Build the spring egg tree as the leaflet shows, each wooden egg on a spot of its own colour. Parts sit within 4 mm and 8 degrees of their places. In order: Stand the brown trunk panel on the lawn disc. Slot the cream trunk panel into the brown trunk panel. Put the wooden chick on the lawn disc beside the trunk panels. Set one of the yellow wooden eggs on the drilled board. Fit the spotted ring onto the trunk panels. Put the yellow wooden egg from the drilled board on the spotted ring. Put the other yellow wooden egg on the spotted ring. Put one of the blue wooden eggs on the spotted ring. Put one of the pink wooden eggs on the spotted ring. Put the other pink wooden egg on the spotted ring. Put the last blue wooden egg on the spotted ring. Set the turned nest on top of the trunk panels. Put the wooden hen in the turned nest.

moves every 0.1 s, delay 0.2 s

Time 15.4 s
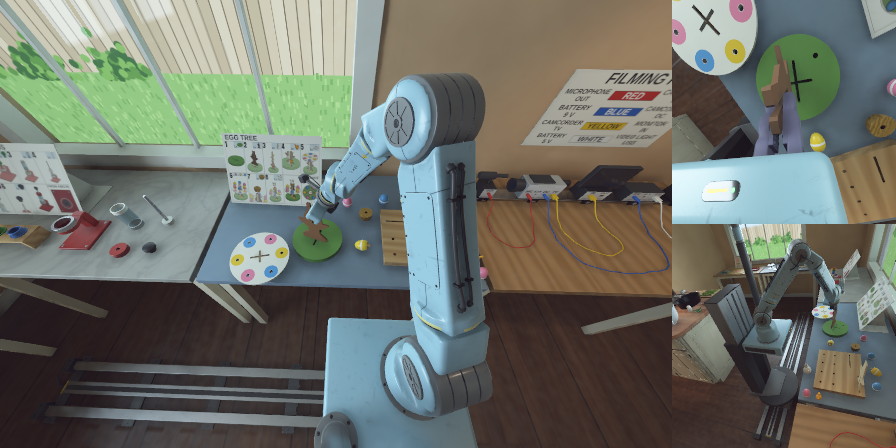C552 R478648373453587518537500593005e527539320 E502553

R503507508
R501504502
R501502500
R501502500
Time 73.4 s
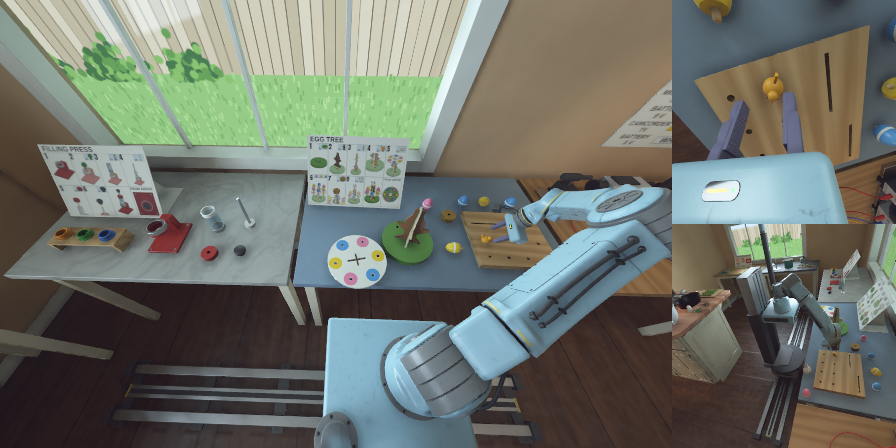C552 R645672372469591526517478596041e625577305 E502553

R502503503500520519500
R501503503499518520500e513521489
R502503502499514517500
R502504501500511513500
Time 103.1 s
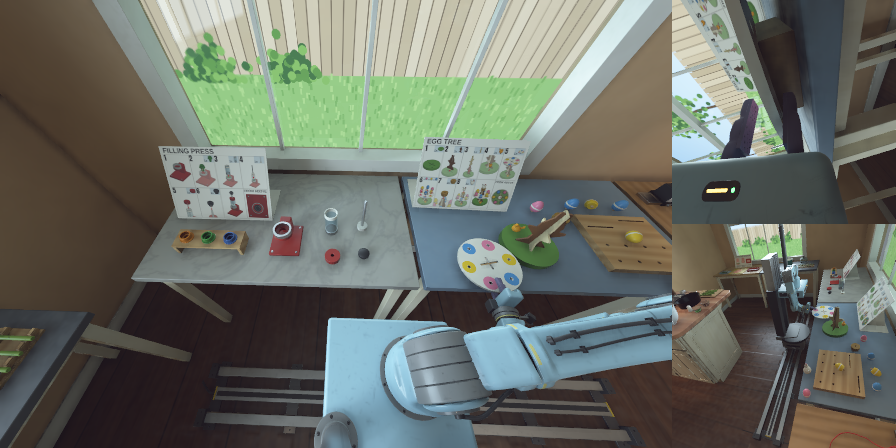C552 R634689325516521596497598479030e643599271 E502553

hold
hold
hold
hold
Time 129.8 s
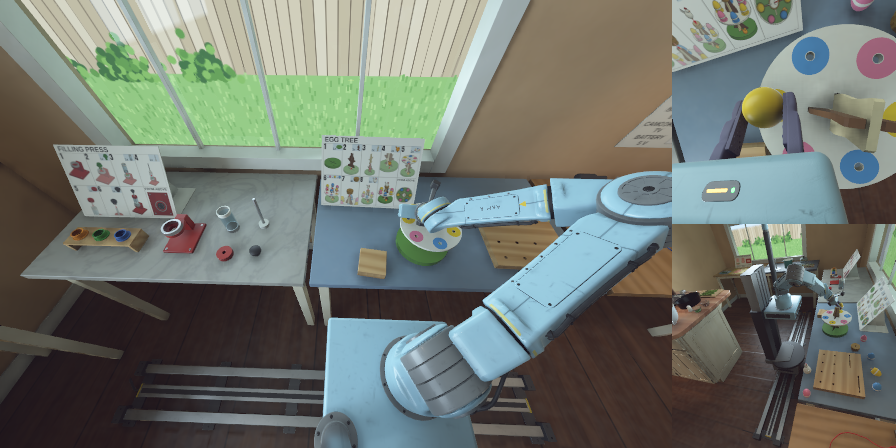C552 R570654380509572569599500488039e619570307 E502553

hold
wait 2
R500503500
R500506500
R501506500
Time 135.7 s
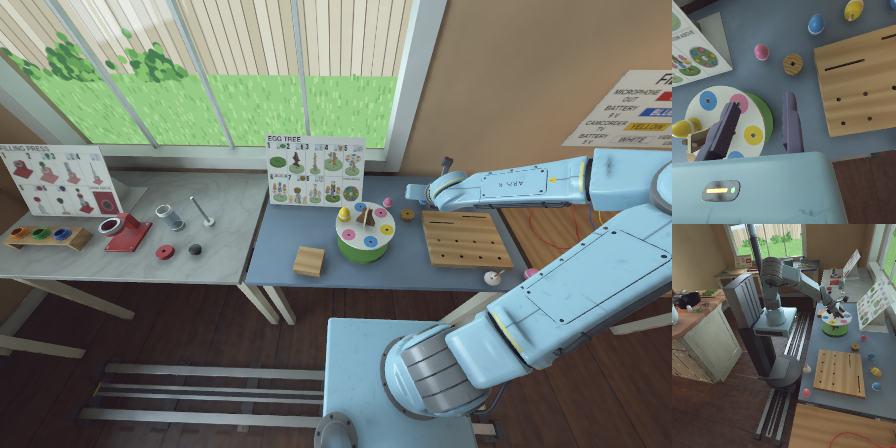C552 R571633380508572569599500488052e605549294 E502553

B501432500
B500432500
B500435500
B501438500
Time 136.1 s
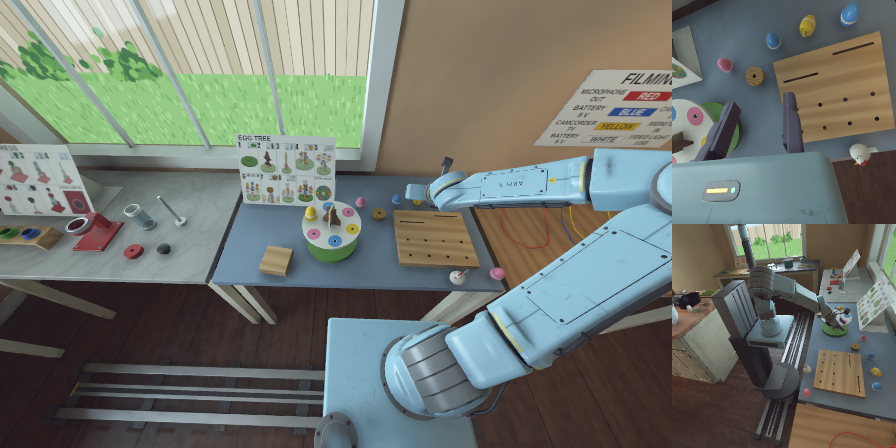C552 R571633380508572569599500488052e605549294 E502553

B501440500
B500445499
B500449499
B500454500
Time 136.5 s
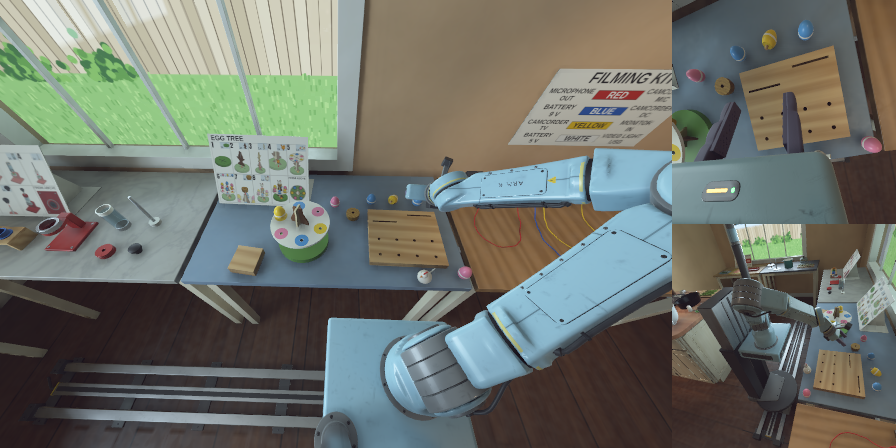C552 R571633380508572569599500488052e605549294 E502553

B501458500
B501464500
R499500501 B500471500
B500477500
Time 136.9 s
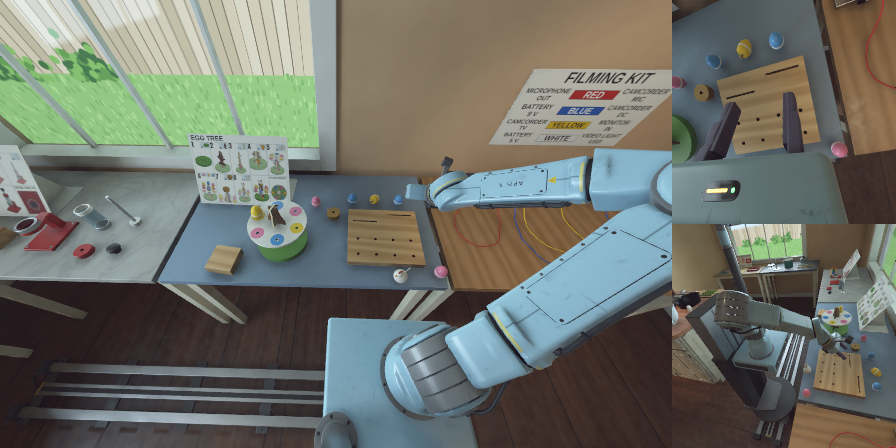C552 R571633380508572569599500488052e607549294 E502553

B500484500
B500491500
hold
hold
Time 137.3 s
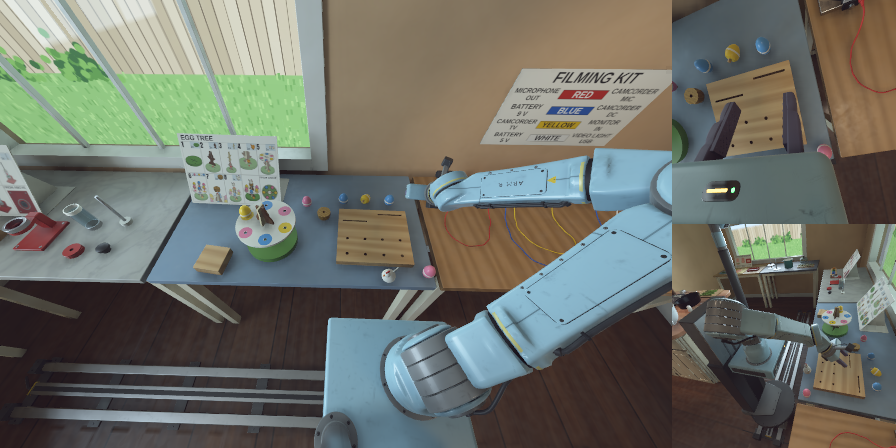C552 R571633380508572569599500488052e608549294 E502553

R489505512498503501500
R479510524495506503500
R473519532493508504500
R473526532493509504500e479520552
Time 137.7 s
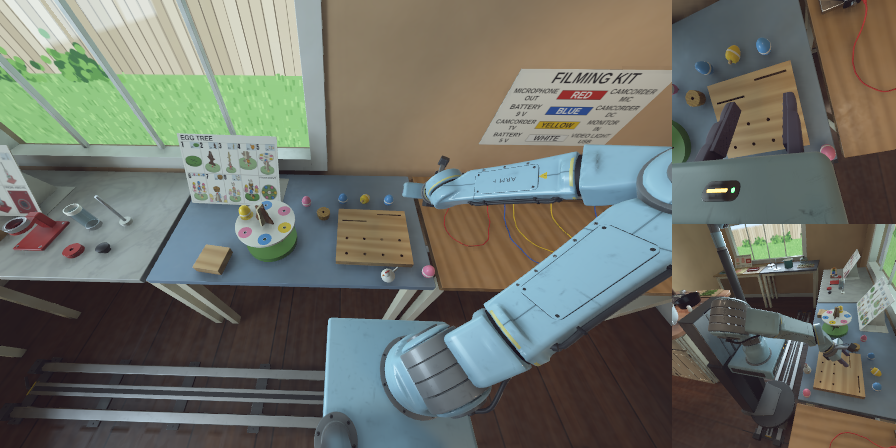C552 R568634384509574567599501485052e607549297 E502553

R473530532492509503500e479526551
R472533532492509503500e476529550
R472533531493509503500e474530546
R474533530493510503500e473532542
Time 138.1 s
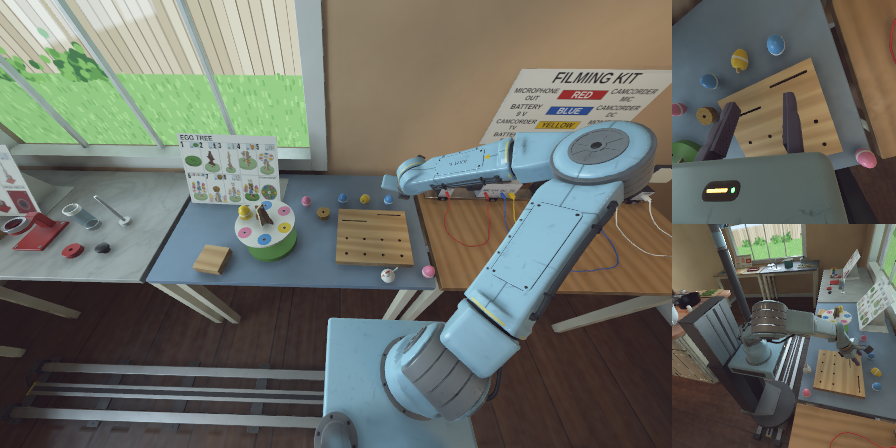C552 R556646398513582556596504471052e598556319 E502553

R473536529492510502500e471535541
R474536528492510502500e470537538
R475537528492510502500e469539534
R478537526493510502500e470540529
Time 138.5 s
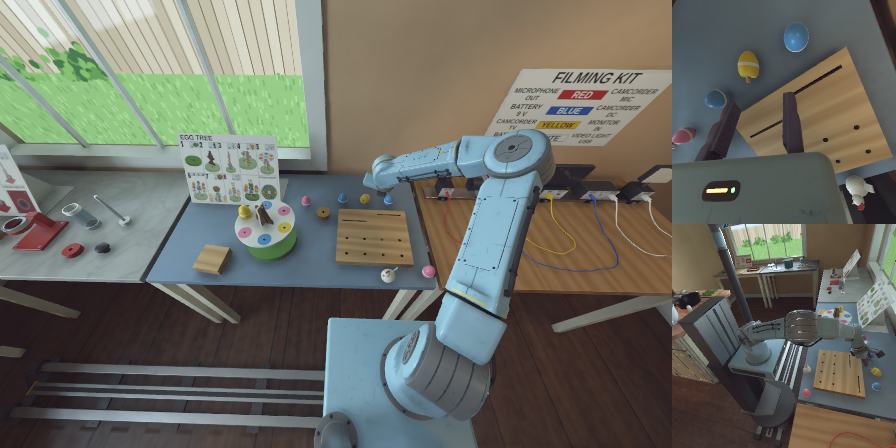C552 R544662411517588544590504457052e585571338 E502553

R481535521494509501500e472538524
R486530515495507501500
R493517508
R499505503499501500500
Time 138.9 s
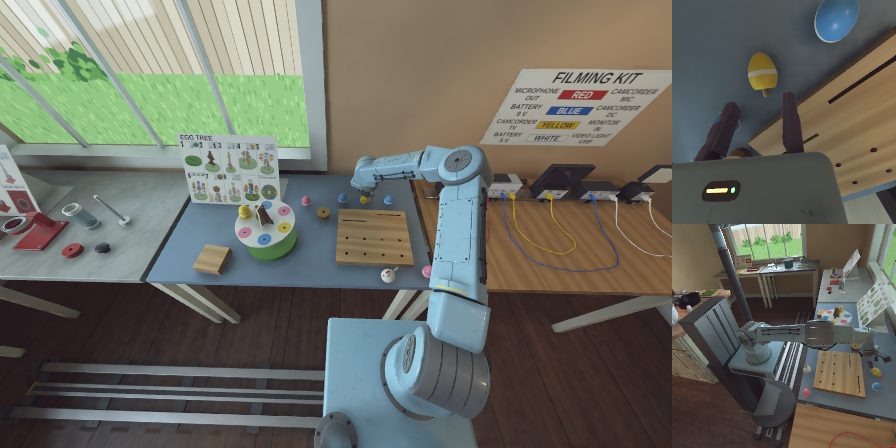C552 R535677421521593531583500444052e572588352 E502553

hold
R500500500
hold
hold
hold
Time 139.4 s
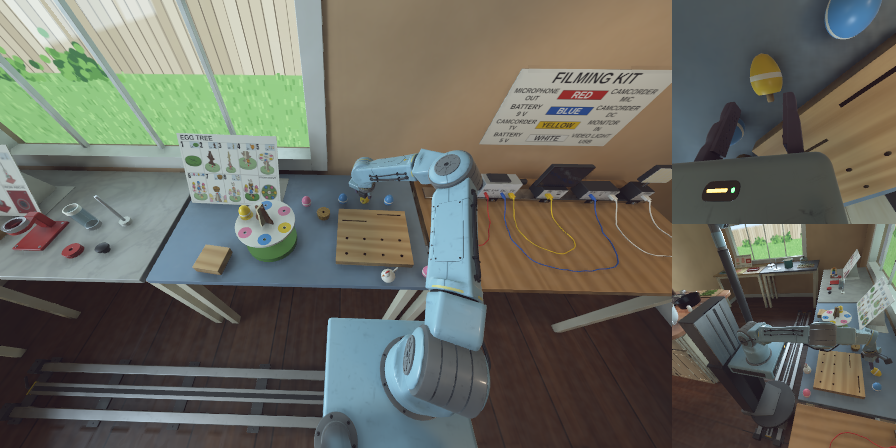C552 R534680423521593529582500442052e569593354 E502553

hold
hold
hold
R501500500
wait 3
R503511503501500500500
R505521507
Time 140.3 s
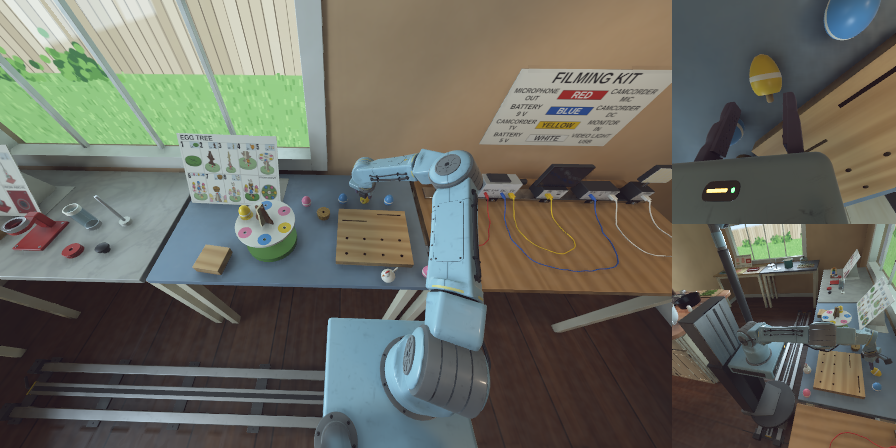C552 R534680423521593529582500442052e569593354 E502553

R505522508
R504518506
R502515505
R501513505
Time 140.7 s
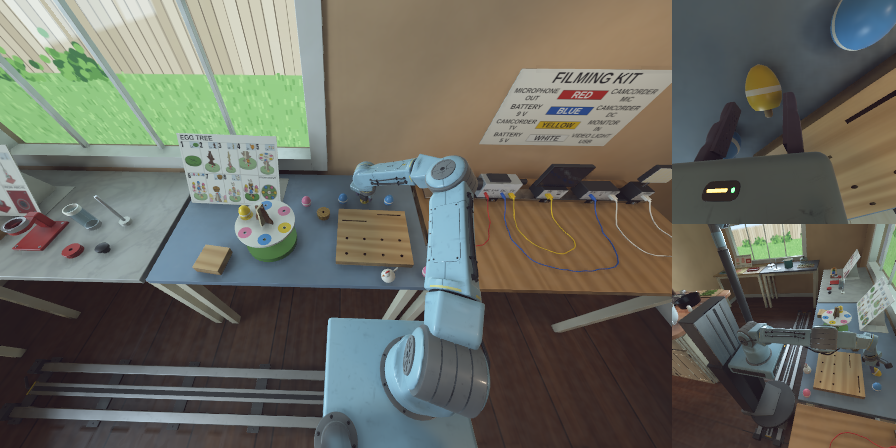C552 R536687425521593529581500442052e569598355 E502553

R501507503e500509502
Re504504499
hold
hold
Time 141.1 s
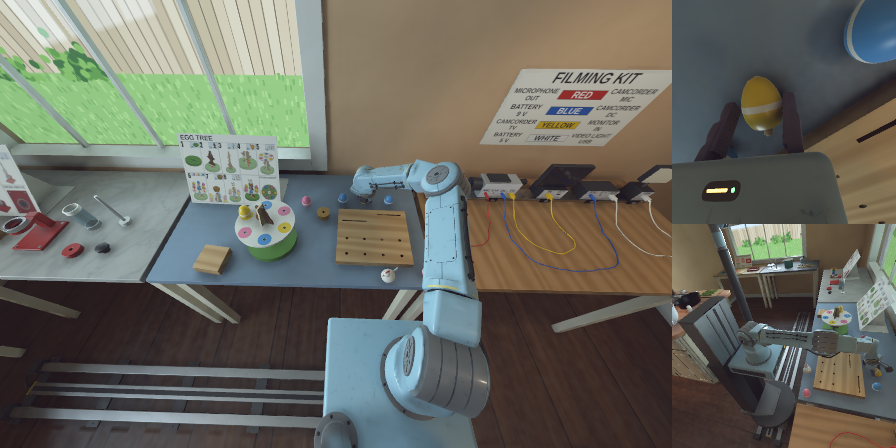C552 R537692427521593530582500442052e568603356 E502553

R499500500500500500482
hold
hold
hold
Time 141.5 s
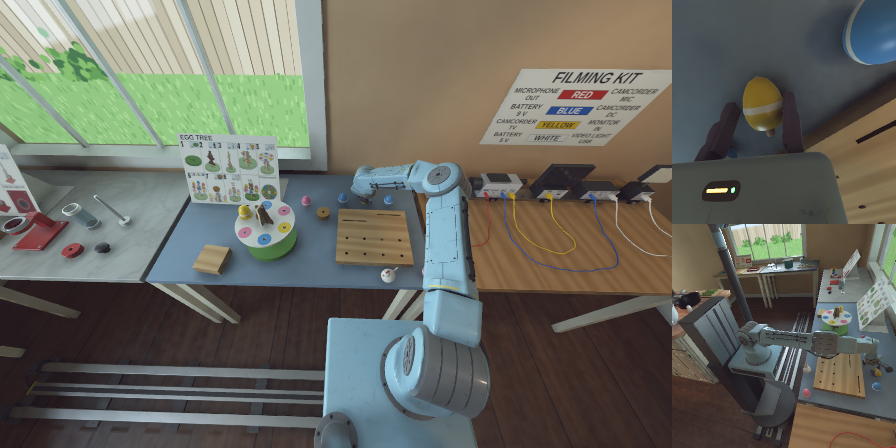C552 R537692427521593530582500442052e569603356 E502553

hold
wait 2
R500500500500500500490
hold
hold
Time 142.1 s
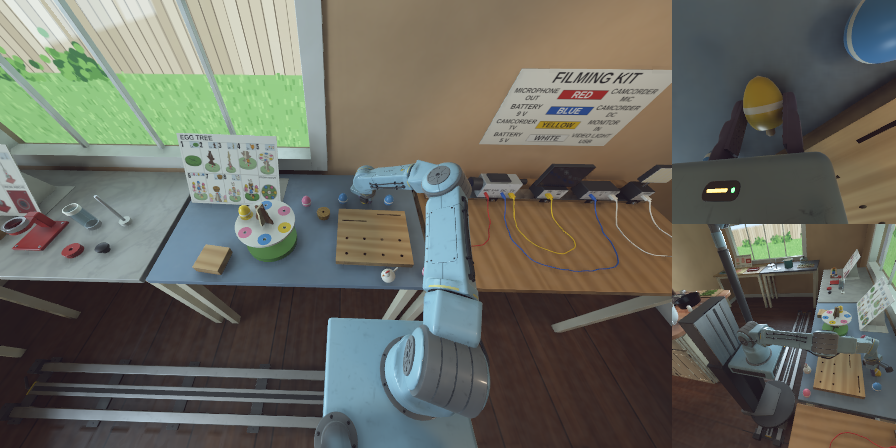C552 R537692427521593530582500442040e568603356 E502553

hold
hold
R501488498501499500500
R501477493501497500500
R502472480502491500500
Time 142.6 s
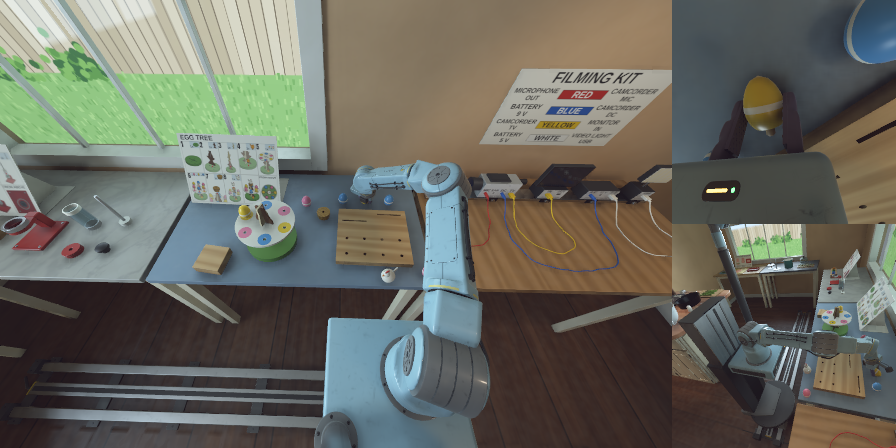C552 R537692427521593530582500442040e569603356 E502553

R503476468504484500500e531468482
R504480462506478502500
R503486462506475504500
R501491466505474506500
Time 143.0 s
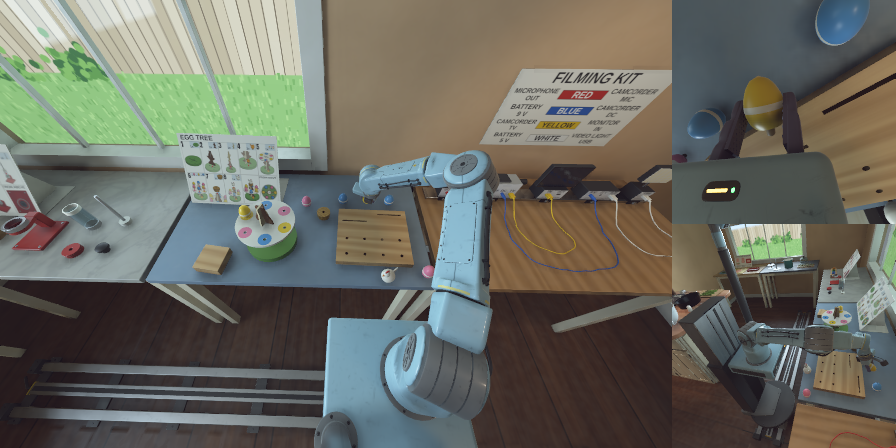C552 R537680417515591538591503458040e576591351 E502553

R500494471504474506500e544501476
R500497476504474506500
R499498478504474506500
R499498481505474505500
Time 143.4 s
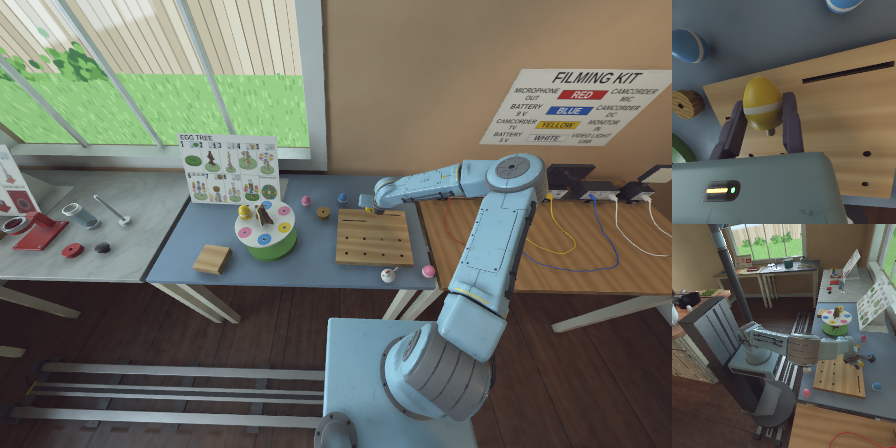C552 R538677402491588546599512497040e595585340 E502553

R499500483505474504500e525507483
R499501485505474503500e519504486
R499501486507473502500
R500502488508474501500
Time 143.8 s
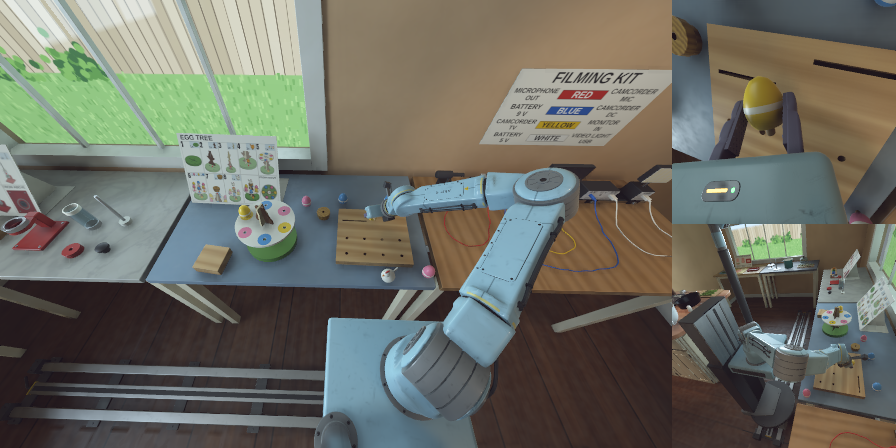C552 R538676394467584544592517536040e608588332 E502553

R500503489509475500500e492482499
R499503491511475499500e478472506
R499504492511477499500
R500509495508484499500
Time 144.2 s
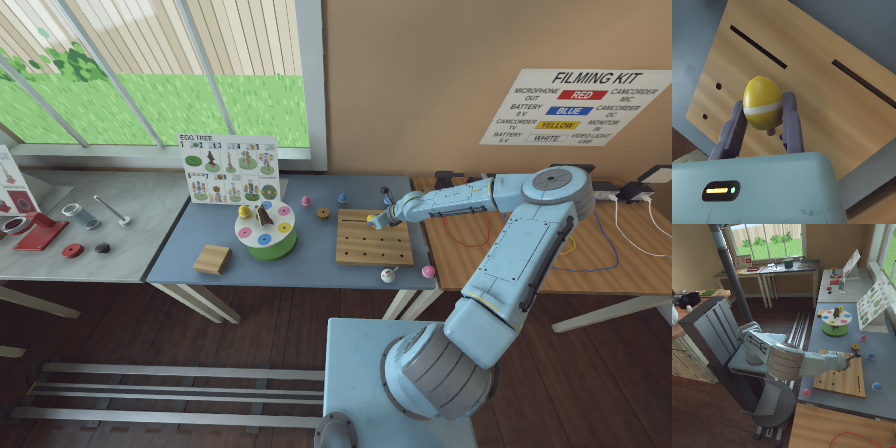C552 R537677389451578538570510571040e609585329 E502553

R500512497505490500500
R500508499
R499503499501499500500
hold
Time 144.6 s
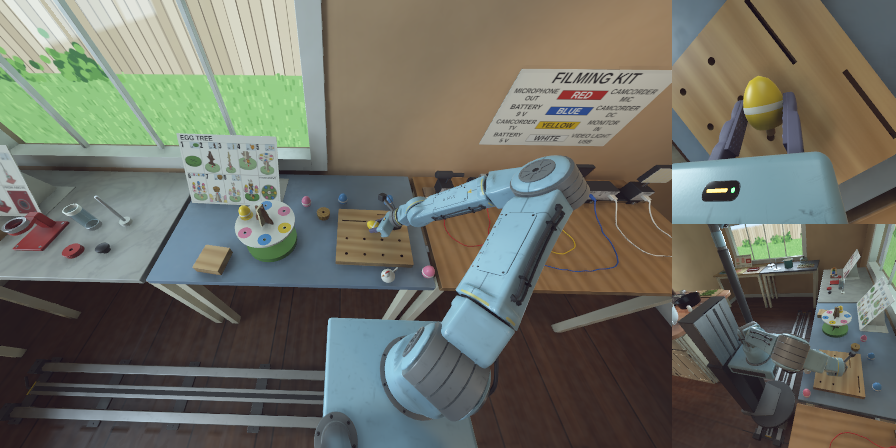C552 R537681387443574535553501585040e603581332 E502553

R501500500
hold
hold
hold
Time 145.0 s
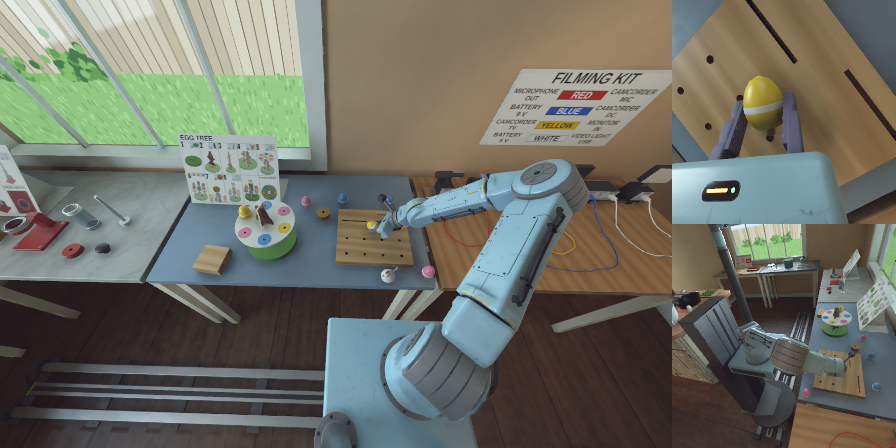C552 R537682387443574535553500585040e605582332 E502553

R500504500
R500508500
R500510500
R500509500
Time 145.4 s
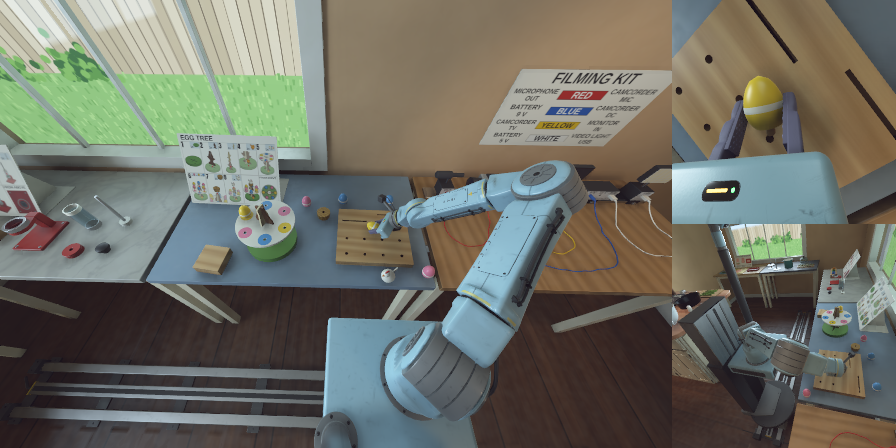C552 R537683387443574535553500585040e606583332 E502553

R500505500
hold
hold
R500500500500500500512
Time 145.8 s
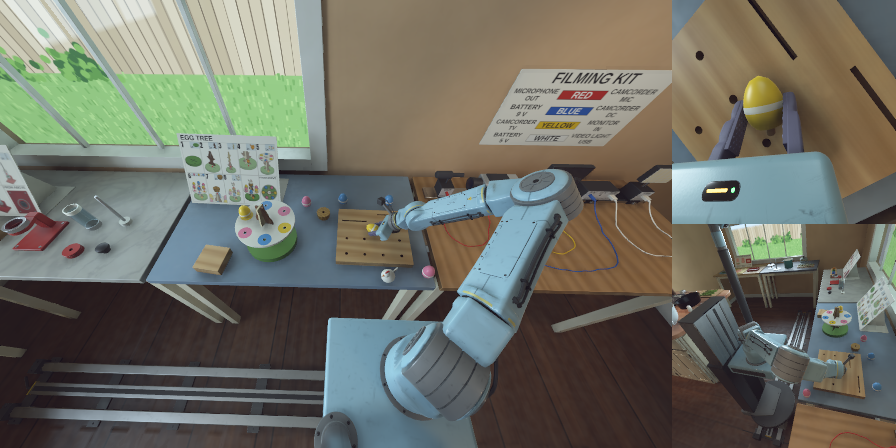C552 R537686387443574535553500585040e608589332 E502553

hold
hold
hold
hold
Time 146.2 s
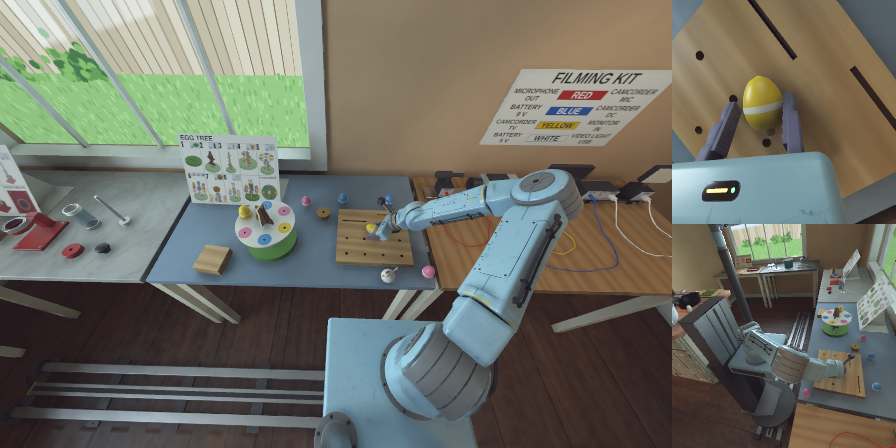C552 R537686387443574535553500585052e608589332 E502553

hold
R501500501
R502498502
R501488502
R501478501
R500478500498500497500
